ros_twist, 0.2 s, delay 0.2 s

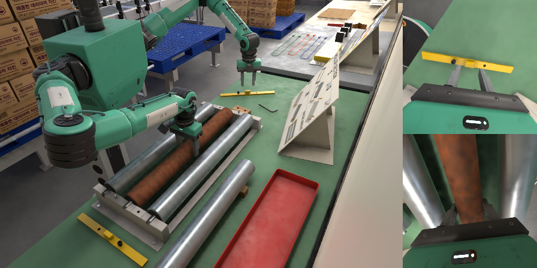R 473 -131 896, 0 0 -100, -98 18 0, 60. L 533 435 905, 0 0 -100, 91 41 0, 44. Base. Camera 855 -779 1517, -36 72 -59, 91 41 -6

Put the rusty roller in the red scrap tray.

right_twist: {linear: {x: 0.000, y: 0.001, z: 0.089}, angular: {x: 0.00, y: 0.00, z: 0.00}}
right_gripper: {position: 0.049}
left_twist: {linear: {x: 0.002, y: 0.000, z: -0.001}, angular: {x: 0.00, y: 0.00, z: 0.00}}
left_gripper: {position: 0.044}
cmd_vel: {linear: {x: 0.000, y: 0.000}, angular: {z: 0.00}}
